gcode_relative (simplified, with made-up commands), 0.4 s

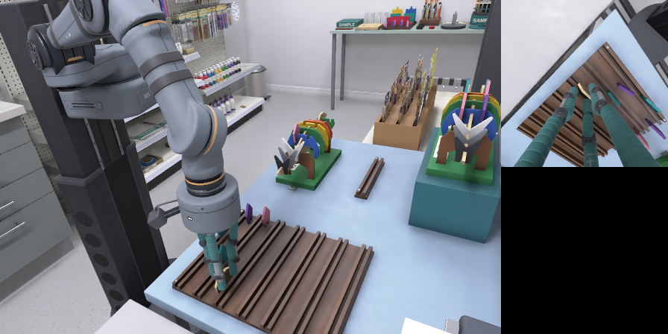R 460 -342 848, 0 0 -100, -97 24 0, 28. Base. Camera 696 -759 1342, -31 81 -49, 95 30 -9

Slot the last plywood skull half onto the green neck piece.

G91 G1 X0.7 Y0.5 Z-2.7 A0.0 B0.0 C0.0 S0.1
